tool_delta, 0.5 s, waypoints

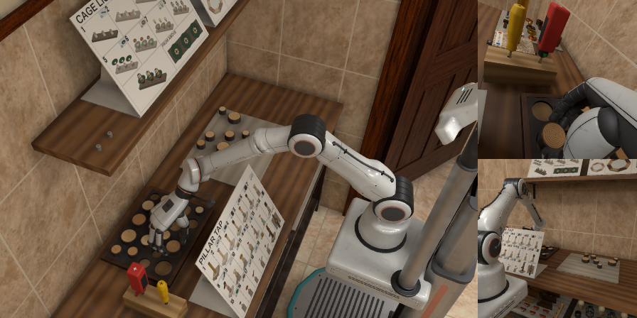R -216 1470 932, 6 98 -17, -84 -4 -54, 45, tips 22 33 177, 34 99 178, 9 99 178, -14 61 79, -31 60 72. Base. Camera 1523, 1 74 67, 100 -1 0

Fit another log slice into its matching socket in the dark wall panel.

R498499515500500500486t501513498i498494499m500495499r500500500l501500500 B500500500
